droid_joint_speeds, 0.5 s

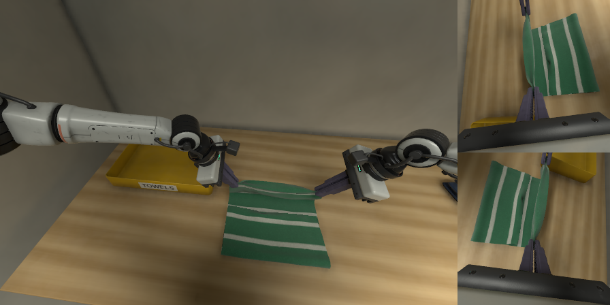R joints 92 64 -108 107 -86 53 -51, 481 -241 904, 20 33 -92, 98 -2 21, 4. L joints 91 32 -107 103 -97 47 -19, 488 25 904, 20 -39 -90, -98 -1 -21, 5. Torso joints 400. Base. Head 6 45. Camera 151 8 1372, 71 7 -70, 10 -100 0

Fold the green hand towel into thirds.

[0.00, 0.32, -0.10, 0.50, -0.46, -0.16, 0.30, 1.00, 0.01, 0.12, -0.10, 0.47, -0.59, -0.01, 0.49, 1.00, -0.001, 0.000, 0.000, 0.000, 0.00, 0.00]
